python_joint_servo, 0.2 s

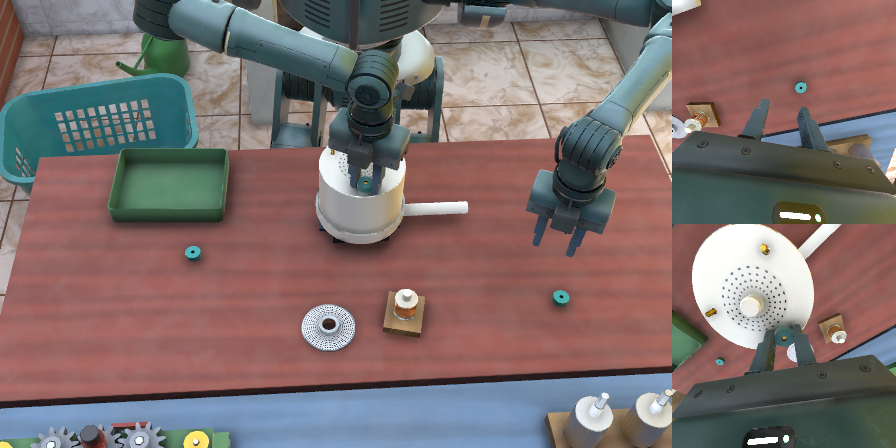R joints 111 6 -104 93 -70 79 100, 404 44 173, 0 0 -100, 31 95 0, 25. L joints 113 60 -117 98 -80 83 17, 466 341 143, 0 1 -100, 30 95 1, 41. Torso joints 355. Base. Camera 1194 72 1053, -62 -6 -78, -11 99 1
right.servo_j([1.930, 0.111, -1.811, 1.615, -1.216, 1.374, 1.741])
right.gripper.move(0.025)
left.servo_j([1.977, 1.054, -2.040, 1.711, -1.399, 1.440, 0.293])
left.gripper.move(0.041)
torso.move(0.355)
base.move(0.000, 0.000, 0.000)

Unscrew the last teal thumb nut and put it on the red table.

right.servo_j([1.882, 0.118, -1.760, 1.606, -1.257, 1.423, 1.245])
right.gripper.move(0.016)
left.servo_j([2.027, 1.042, -1.992, 1.736, -1.362, 1.518, 0.177])
